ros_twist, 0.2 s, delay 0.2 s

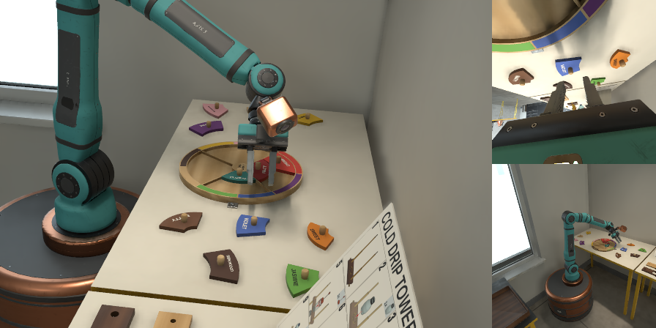R 667 -89 86, 30 -59 -75, 89 45 0, 34. Base. Camera 1131 -1115 687, -39 80 -45, 88 46 6

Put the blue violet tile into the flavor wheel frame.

twist: {linear: {x: 0.005, y: -0.025, z: -0.033}, angular: {x: 0.00, y: 0.00, z: 0.00}}
gripper: {position: 0.034}
cmd_vel: {linear: {x: 0.000, y: 0.000}, angular: {z: 0.00}}
